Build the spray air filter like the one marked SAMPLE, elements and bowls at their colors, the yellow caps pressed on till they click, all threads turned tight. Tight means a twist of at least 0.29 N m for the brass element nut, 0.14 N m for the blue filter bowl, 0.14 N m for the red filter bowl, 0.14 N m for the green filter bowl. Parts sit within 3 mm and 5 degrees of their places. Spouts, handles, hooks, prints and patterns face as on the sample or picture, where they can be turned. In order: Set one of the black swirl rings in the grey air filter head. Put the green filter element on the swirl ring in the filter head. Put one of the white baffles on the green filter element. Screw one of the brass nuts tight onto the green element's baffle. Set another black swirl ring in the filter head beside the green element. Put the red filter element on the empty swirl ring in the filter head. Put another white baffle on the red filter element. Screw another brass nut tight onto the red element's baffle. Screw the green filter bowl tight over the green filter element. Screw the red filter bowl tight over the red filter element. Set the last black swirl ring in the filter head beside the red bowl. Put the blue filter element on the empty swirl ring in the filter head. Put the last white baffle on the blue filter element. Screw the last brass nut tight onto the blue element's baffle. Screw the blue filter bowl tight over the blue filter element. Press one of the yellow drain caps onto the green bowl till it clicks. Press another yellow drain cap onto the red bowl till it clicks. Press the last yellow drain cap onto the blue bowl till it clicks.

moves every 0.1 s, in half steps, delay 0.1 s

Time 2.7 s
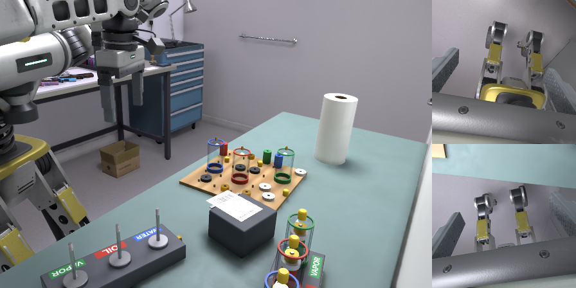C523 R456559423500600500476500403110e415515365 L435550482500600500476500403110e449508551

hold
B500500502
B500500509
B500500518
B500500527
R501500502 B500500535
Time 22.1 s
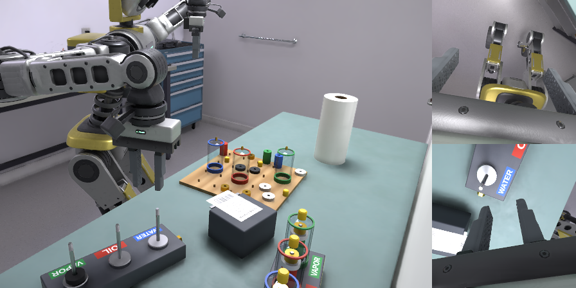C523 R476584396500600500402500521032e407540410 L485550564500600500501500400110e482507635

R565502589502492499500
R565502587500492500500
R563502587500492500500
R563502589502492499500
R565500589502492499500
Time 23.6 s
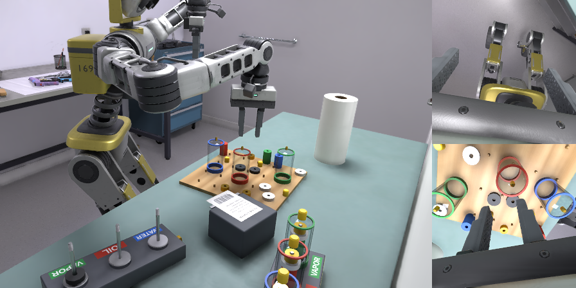C523 R530586469500600500400500498032e479543420 L485550564500600500501500400110e482508635

R562524585500492500500e573508565
R559540580500492500500e562510564
R547550565501492497500e547520557
R530558541501494497500e525524534
R514554519e509520514
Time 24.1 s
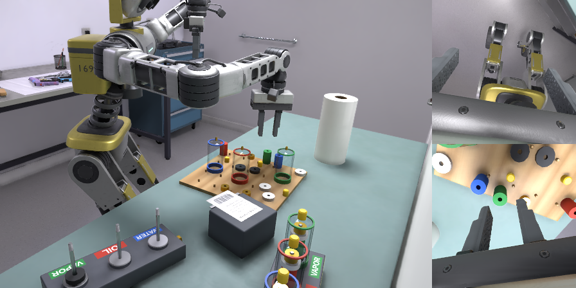C523 R544597488500600500400500491032e495547436 L485550564500600500501500400110e482507635

R506538505e501518504
R500520500
R500508500
hold
hold
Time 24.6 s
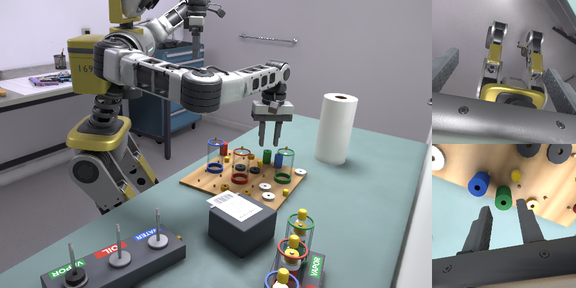C523 R544603489500600500400500491032e495550436 L485550564500600500501500400110e482508635

hold
R500516500
R500534500
R500542500
R500538500
R500526500
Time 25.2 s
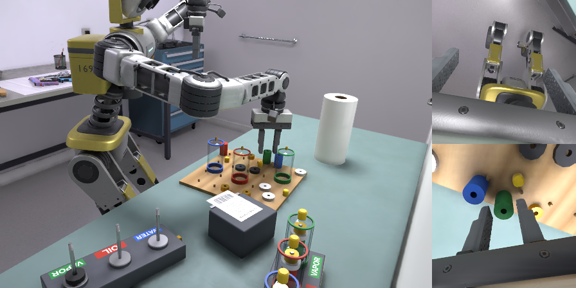C523 R544611489500600500400500491032e495553437 L485550564500600500501500400110e482508635

R502514499
hold
hold
R500500500500500500484
hold
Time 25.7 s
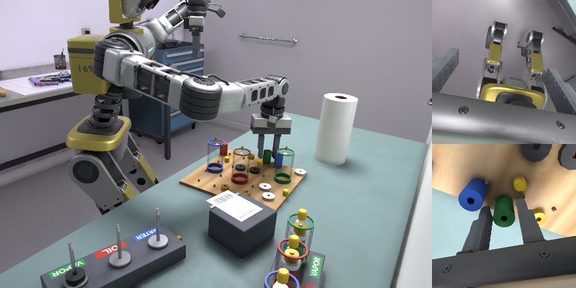C523 R545612489500600500400500491024e495554437 L485550564500600500501500400110e482508635

hold
hold
R500500500500500500492
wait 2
R497474499
R497446497
R493422490500498500500
R483408478
